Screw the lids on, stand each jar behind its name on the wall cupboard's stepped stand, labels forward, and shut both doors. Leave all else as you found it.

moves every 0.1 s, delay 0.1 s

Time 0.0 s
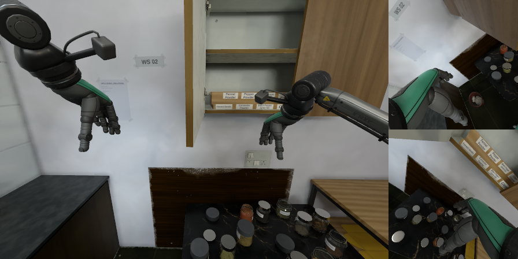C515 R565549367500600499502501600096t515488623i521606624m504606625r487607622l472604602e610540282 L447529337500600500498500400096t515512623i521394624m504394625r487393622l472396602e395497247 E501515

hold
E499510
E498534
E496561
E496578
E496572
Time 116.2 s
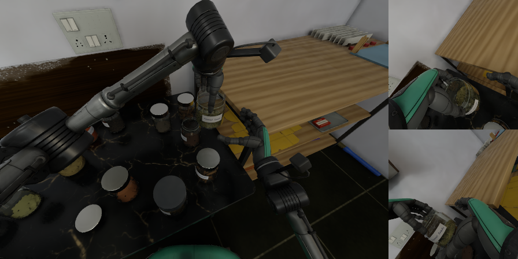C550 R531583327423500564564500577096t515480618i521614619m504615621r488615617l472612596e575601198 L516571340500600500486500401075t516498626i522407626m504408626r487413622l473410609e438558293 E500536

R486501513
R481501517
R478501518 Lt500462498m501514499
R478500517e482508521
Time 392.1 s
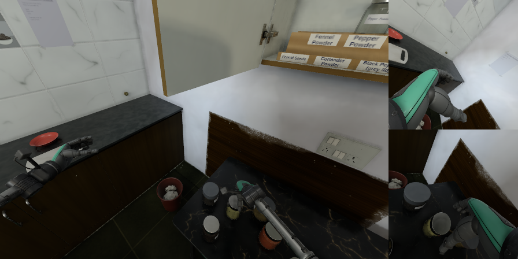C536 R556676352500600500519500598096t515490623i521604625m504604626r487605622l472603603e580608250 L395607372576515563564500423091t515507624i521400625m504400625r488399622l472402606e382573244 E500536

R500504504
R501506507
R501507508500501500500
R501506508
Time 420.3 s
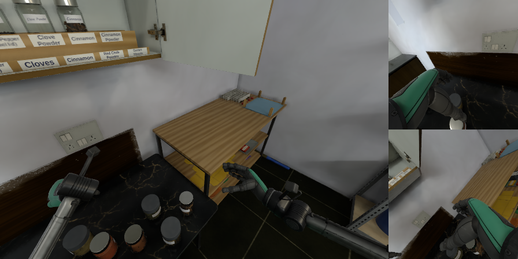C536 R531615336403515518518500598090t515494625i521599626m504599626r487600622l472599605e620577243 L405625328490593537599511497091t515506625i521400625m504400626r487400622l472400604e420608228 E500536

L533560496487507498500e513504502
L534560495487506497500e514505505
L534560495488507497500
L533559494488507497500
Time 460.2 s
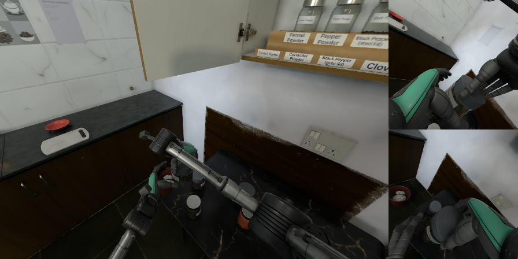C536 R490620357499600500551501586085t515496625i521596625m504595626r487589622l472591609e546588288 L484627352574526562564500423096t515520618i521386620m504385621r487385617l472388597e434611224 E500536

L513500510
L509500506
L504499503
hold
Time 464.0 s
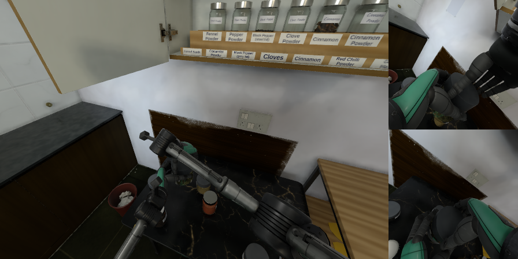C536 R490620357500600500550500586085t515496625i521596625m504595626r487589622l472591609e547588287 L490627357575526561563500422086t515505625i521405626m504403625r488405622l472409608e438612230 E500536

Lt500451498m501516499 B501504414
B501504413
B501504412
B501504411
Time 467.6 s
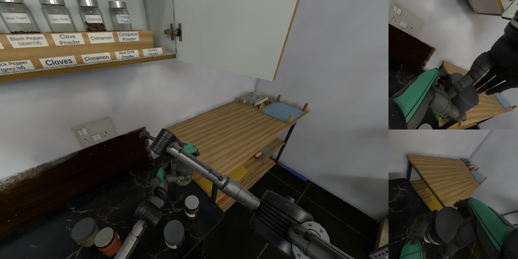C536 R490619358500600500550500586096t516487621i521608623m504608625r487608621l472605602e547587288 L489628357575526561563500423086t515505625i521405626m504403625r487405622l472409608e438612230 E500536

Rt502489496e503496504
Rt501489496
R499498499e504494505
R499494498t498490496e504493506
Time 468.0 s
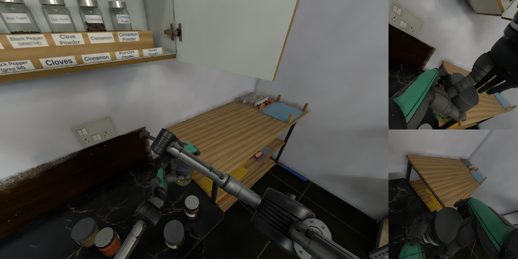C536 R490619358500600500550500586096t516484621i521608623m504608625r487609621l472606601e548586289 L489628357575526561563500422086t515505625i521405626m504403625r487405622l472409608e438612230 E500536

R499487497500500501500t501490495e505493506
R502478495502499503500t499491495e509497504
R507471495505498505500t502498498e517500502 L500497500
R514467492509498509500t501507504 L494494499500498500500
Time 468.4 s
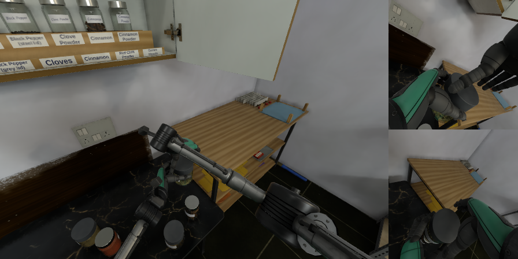C536 R490614357498600502550500587096t517475616i521608623m504608625r487609621l472606601e551584291 L490628357575526561563500422086t515505625i521405626m504403625r487405622l472409608e438612230 E500536

R520469489513497514500t499510506 L487488499500496500500
R526479487517495519500t500508504e552525473 L477480498500493499500
R530490487519494522500t500504502 L469471497501490499500e492498490
R531502490519494525500t499502501 L459464496501487499500e486497491
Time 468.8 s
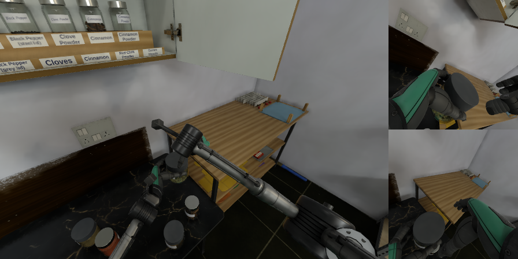C536 R498602353475594522546492589096t517485622i521608623m504608625r487609621l472606601e567589286 L482622357570526566569499427086t515505625i521405626m504403625r487405622l472409608e437612228 E500536

R530510493518493526500 L454460496501486499500e486497492
R529516497516492526500 L450458497500485499500e490497493
R529518500513491526500 L450459497500484500500e495498495
R529519502510490527500 L450459496500484500500e497499498
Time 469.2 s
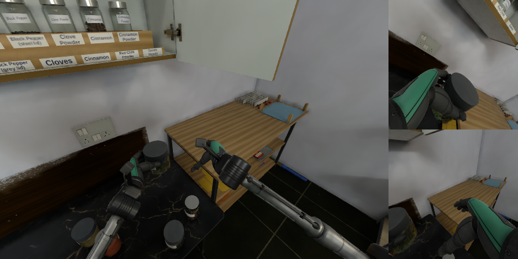C536 R509605352441571538541486590096t516486622i521608623m504608625r487609621l472606601e592596265 L462606356556525579582498443086t515505625i521405626m504403625r487405622l472409608e432611225 E500536

R530520504507489527500 L451459495501484500500e498500502
R531519504504487527500 L451458495501484500500e499501506
R532517505501487526500 L451458495501483500500e499501510
R531513505500488524500 L451459494500483500500e499501514
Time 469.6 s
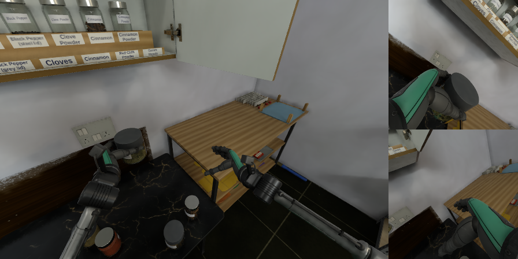C536 R520612353414541530530492595096t515486622i521608623m504608625r487609621l472606601e607591251 L441589355537524590593499463086t515505625i521405626m504403625r487405622l472409608e430611225 E500536

R527510504499490520500 L451459492500483500500e499501518
R520507503499493514500 L450458491500483500500e498501522
R513504501499496509500 L451458489500483500500t500454499e497500525
R505501500500498505500 L451458487501483500500
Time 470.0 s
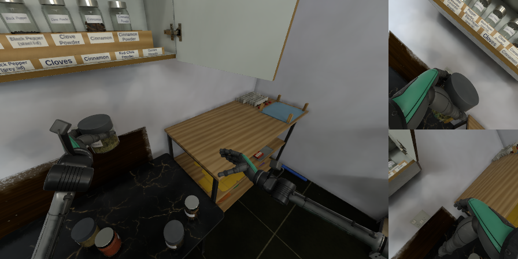C536 R530615354403518519519499598096t515486622i521608623m504608625r487609621l472606601e613583253 L420573351514525596599498486086t515505625i521405626m504403625r487405622l472409608e429611232 E500536

L452458486501484500500e501498531
L453459484500484500500e498496534
L454459482500484500500e492493534
L455459480500484500500e486489533
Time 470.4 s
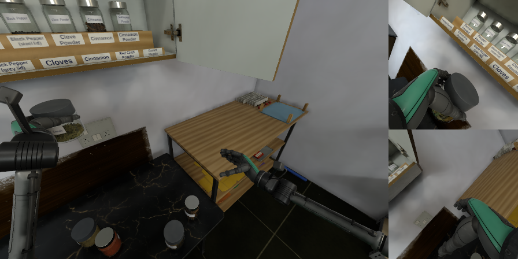C536 R531615354403515518518500598096t515486622i521608623m504608625r487609621l472606601e614582254 L400556346493525597600498508086t515505625i521405626m504403625r487405622l472409608e428610244 E500536

L456458477500485500500e482486533
L457459475500485500500e481484531
L457460474500486500500e479481529
R501499499 L458459473500486501500e477478526
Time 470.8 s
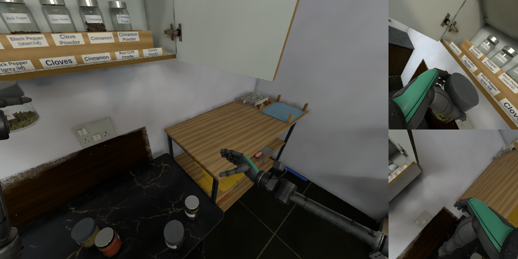C536 R530615354403515518518500598096t515486622i521608623m504608625r487609621l472606601e614582254 L383542337475525594596498527086t515505625i521405626m504403625r487405622l472409608e422604257 E500536

L458459472500486501500e475476524
L458460471501487500500e473473521
L458460472501488500500
L457460474500488500500
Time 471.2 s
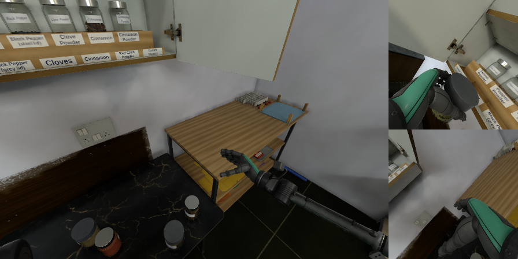C536 R531615354403515518518500598096t515486622i521608623m504608625r487609621l472606601e614582254 L362524325456525586589498546086t515505625i521405626m504403625r487405622l472409608e412594267 E500536

L457462479500488500500
L458467488500490500500e476469508
L460472498501493501500e479472504
R500500500 L466480508501495501500
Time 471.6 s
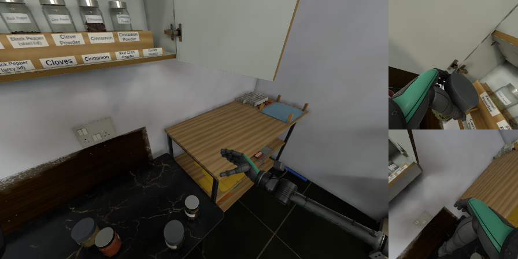C536 R531615354403515518518500598096t515486622i521608623m504608625r487609621l472606601e614582254 L344509318443525578581498559086t515505625i521405626m504403625r487405622l472409608e401581273 E500536

L474487514
L484493515
L491496512
L498498507
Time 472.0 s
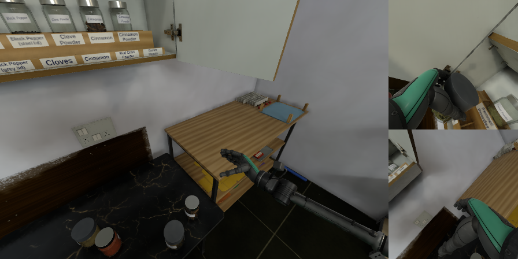C536 R531615354403515518518500598096t515486622i521608623m504608625r487609621l472606601e614582254 L333505322441525577579498562086t515505625i521405626m504403625r487405622l472409608e397573275 E500536

L500499502500499500500
hold
Lt500455499i499527499m502517499
hold
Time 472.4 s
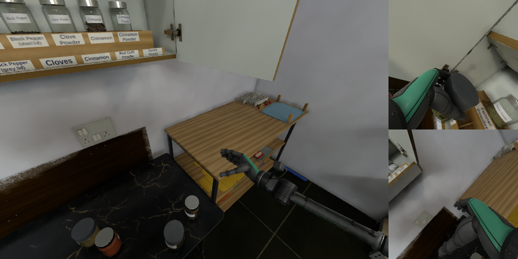C536 R531615354403515518518500598096t515486622i521608623m504608625r487609621l472606601e614582254 L333504323440525576578499562086t515505625i521405626m504403625r487405622l472409608e397572276 E500536

hold
L502499500
hold
L502499500
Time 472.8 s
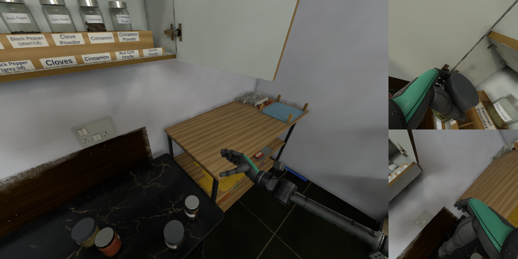C536 R531615354403515518518500598096t515486622i521608623m504608625r487609621l472606601e614582254 L333505324440525576578499562086t514505625i521405626m504403625r487405622l472409608e397572276 E500536

hold
hold
L500498500
L498498504
L495497509499499500500
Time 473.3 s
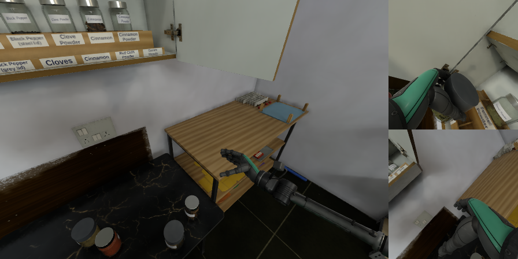C536 R531615354403515518518500598096t515486622i521608623m504608625r487609621l472606601e614582254 L333504324440525576578499562086t514505625i521405626m504403625r487405622l472409608e397572276 E500536

L490498517499498499500t501455500
L485497523499498499500
L481498528
L478498528
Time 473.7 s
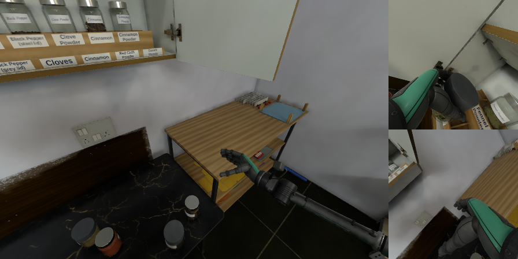C536 R531615354403515518518500598096t515486622i521608623m504608625r487609621l472606601e614582254 L328504332439527574577499564086t514506625i521405626m504404625r487405622l472409608e396568278 E500536

L478500526500500500500e497483506
L479500524e497483505
L484504518
L490508512
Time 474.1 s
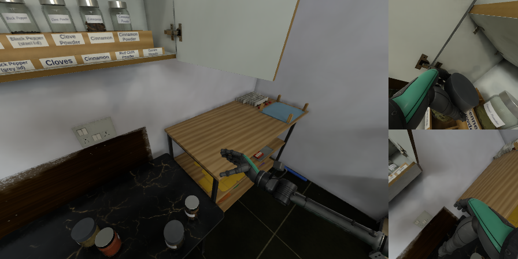C536 R531615354403515518518500598096t515486622i521608623m504608625r487609621l472606601e614582254 L319504343439527574577499564086t514506625i521405626m504404625r487405622l472409608e396561281 E500536

L496512506
L499513502t502455500i498526500
L501511500
L500507499
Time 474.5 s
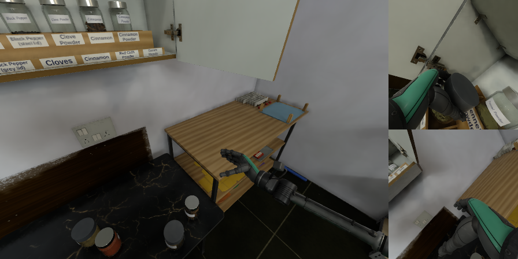C536 R531615354403515518518500598096t515486622i521608623m504608625r487609621l472606601e614582254 L317510346439527574577499564086t515506625i521405626m504404625r487405622l472409608e396562281 E500536

hold
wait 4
L501498499
L501498498
hold
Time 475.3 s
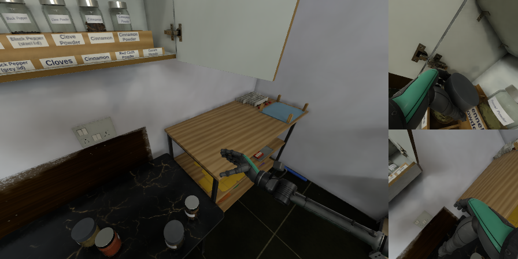C536 R531615354403515518518500598096t515486622i521608623m504608625r487609621l472606601e614582254 L317511345439527574577499564086t515506625i521405626m504404625r487405622l472409608e396564280 E500536

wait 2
L501500500
L501501500
L501503500
L501503499
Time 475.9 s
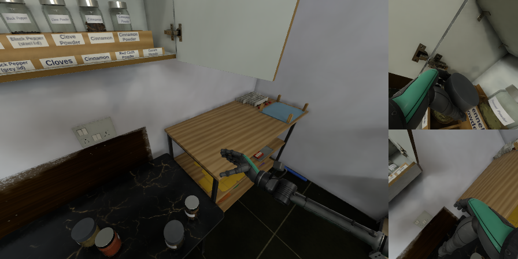C536 R531615354403515518518500598096t515486622i521608623m504608625r487609621l472606601e614582254 L317512345439527574577499564086t515506625i521405626m504404625r487405622l472409608e396564280 E500536

L500504499
L500503499
L501504500
L500499500
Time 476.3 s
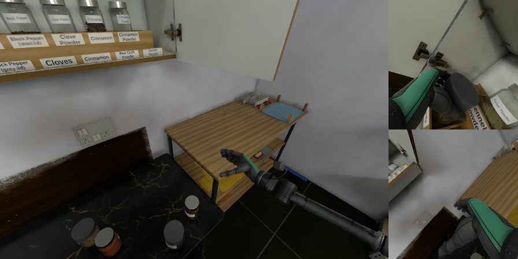C536 R531615354403515518518500598096t515486622i521608623m504608625r487609621l472606601e614582254 L317513345439527574577499564086t515506625i521405626m504404625r487405622l472409608e396566280 E500536

hold
hold
hold
hold
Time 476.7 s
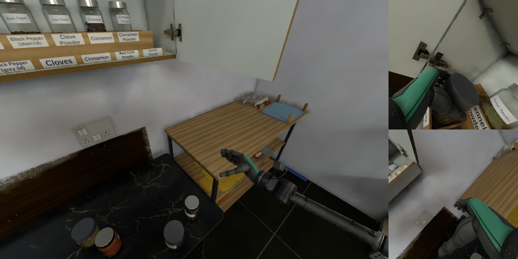C536 R531615354403515518518500598096t515486622i521608623m504608625r487609621l472606601e614582254 L317513345439527574577499564086t516506625i521405626m504404625r487406622l472409608e396566280 E500536

hold
L501499499t500469502i499519501m501511500r500504500
Lt500491502i500505501m500503500r500501500
L501499499t500501500i500499500m500499500r500499500l500499500
Lt500501500i500499500m500499500r500499500l500498499
Lt501500500i500498500m500498500r500498500l500498499
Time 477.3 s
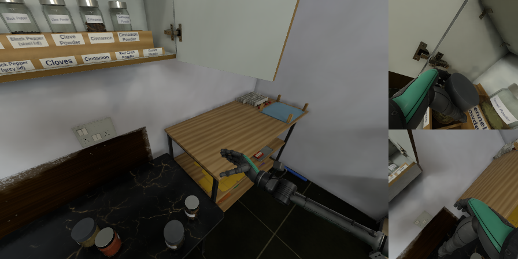C536 R531615354403515518518500598096t515486622i521608623m504608625r487609621l472606601e614582254 L317513345439527574577499564090t515508624i521403626m504402625r487404622l472408608e396566280 E500536

L501499498t501501500i500498500m500498500r500497500l500496499
L503498496t501505498i500493499m500492500r500493500l500493497
L506497492t501506497i500493499r501493500l499490495
L511496486t500504498r501493500l499490495
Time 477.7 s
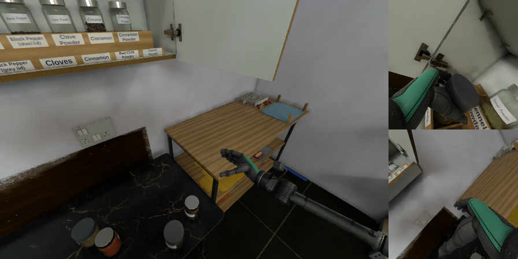C536 R531615354403515518518500598096t515486622i521608623m504608625r487609621l472606601e614582254 L318513344439527574577499564096t516512623i521397625m504396625r487398622l473404606e396566280 E500536

L517494480t499500500
L524492473t500498501r500498500
L529492468499501500500t500498501
L533499467497504500500
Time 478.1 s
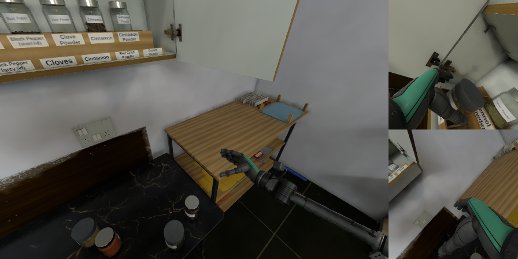C536 R531615354403515518518500598096t515486622i521608623m504608625r487609621l472606601e614582254 L326510335439527574577499564096t516513623i521396625m504394625r488393622l472395602e397570278 E500536

L535507470494508501500e502522484
L535520479489514502500e504528479
L534532489486520502500e508531477
L532542499483524503500
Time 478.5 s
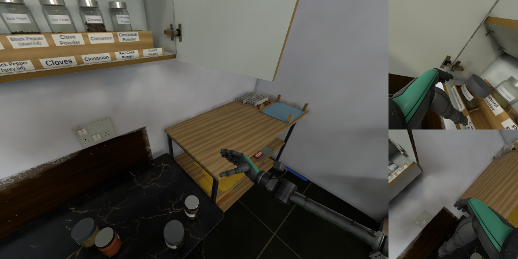C536 R531615354403515518518500598096t515486622i521608623m504608625r487609621l472606601e614582254 L340515324449534579585507552096t516512623i521396625m504394625r488393622l472395602e398579272 E500536

L529548508481527504500
L526552513481528505500
L524554516481529506500e514527469
L523555517482529506500e512522467
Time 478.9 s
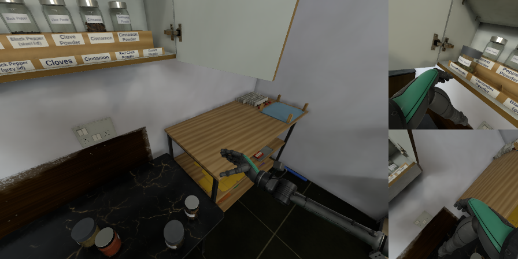C536 R531615354403515518518500598096t515486622i521608623m504608625r487609621l472606601e614582254 L353536327478553582597521513096t516512623i521396625m504394625r488393622l472395602e405593262 E500536

L523556518483529507500e511518469
L523556519484529507500e509514470
L522558519485528508500
L522557519486528508500
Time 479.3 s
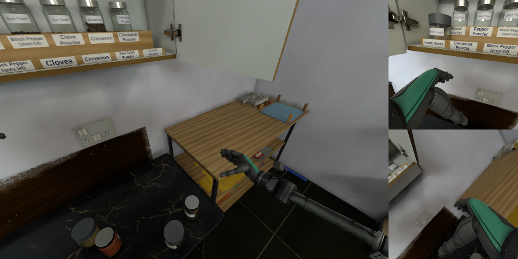C536 R531615354403515518518500598096t515486622i521608623m504608625r487609621l472606601e614582254 L364560335503571571590529467096t516512623i521396625m504394625r488393622l472395602e409601248 E500536

L523558519486528508500
L523558519487528509500
L523559518489528509500
L523560517490528509500
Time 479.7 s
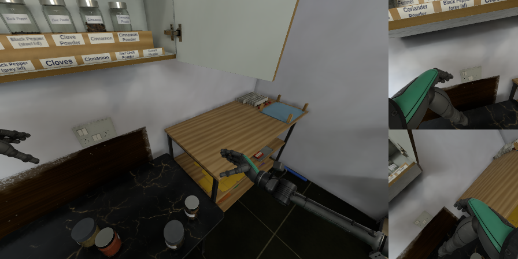C536 R531615354403515518518500598096t515486622i521608623m504608625r487609621l472606601e614582254 L374585341518584551565529430096t516512623i521396625m504394625r488393622l472395602e410603239 E500536

L524560516490527510500
L524560516491527510500
L525560515492527510500
L525560514492526510500
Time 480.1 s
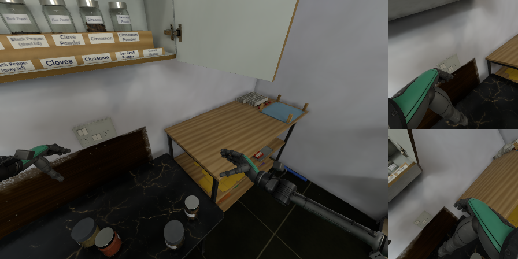C536 R531615354403515518518500598096t515486622i521608623m504608625r487609621l472606601e614582254 L384611347523592531529524407096t516512623i521396625m504394625r488393622l472395602e407601235 E500536

L525560513493526511500
L525560512493527511500
L526561511494527511500
L526561510494527511500
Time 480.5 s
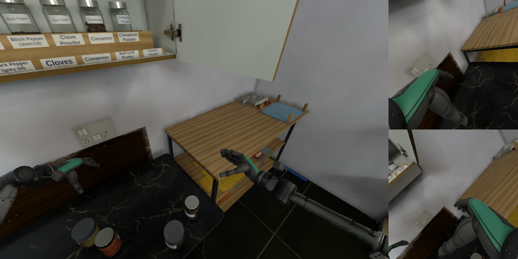C536 R531615354403515518518500598096t515486622i521608623m504608625r487609621l472606601e614582254 L393633350518597515494517402096t516512623i521396625m504394625r488393622l472395602e404599240 E500536

L526560509495527511500
L524554507496524510500
L521545506497521508500
L515532504498515506500
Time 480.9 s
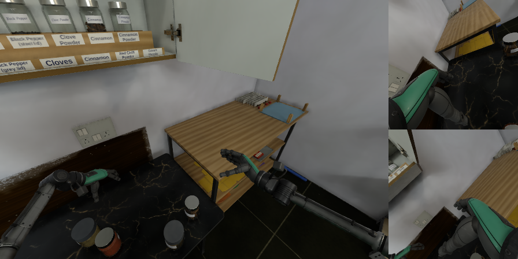C536 R531615354403515518518500598096t515486622i521608623m504608625r487609621l472606601e614582254 L405660354505600502453505412096t516512623i521396625m504394625r488393622l472395602e407598252 E500536

L510521502499510504500
L504510500499505503500
L501503500
hold
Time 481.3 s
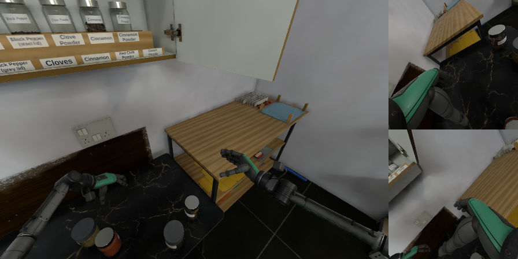C536 R531615354403515518518500598096t515486622i521608623m504608625r487609621l472606601e614582254 L408667354500600500441500419096t516512623i521396625m504394625r488393622l472395602e410598258 E500536

hold
hold
hold
L500500500
L499500500
hold
hold
L500500500
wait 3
B500501500
B497504500
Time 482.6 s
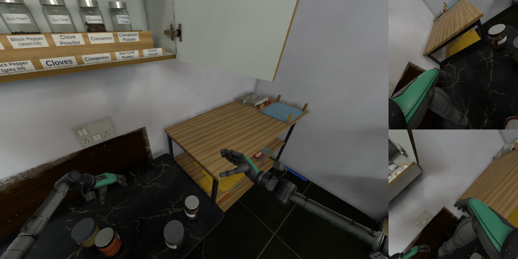C536 R531615354403515518518500598096t515486622i521608623m504608625r487609621l472606601e614582254 L408668355500600500442500419096t516512623i521396625m504394625r488393622l472395602e410598259 E500536

B491511499
B484518499
B479525499
B475530499
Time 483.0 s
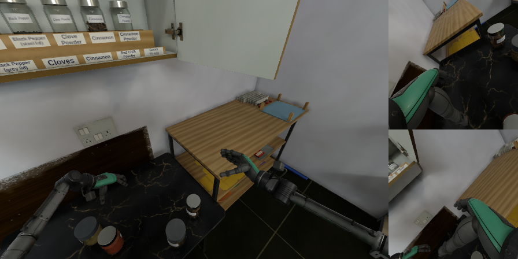C536 R530616354403514518518500598096t515486622i521608623m504608625r487609621l472606601e612582252 L407668354500600499442499419096t516512623i521396625m504394625r488393622l472395602e408598257 E500536

B473535498
B471537497
B471537497
B471535498
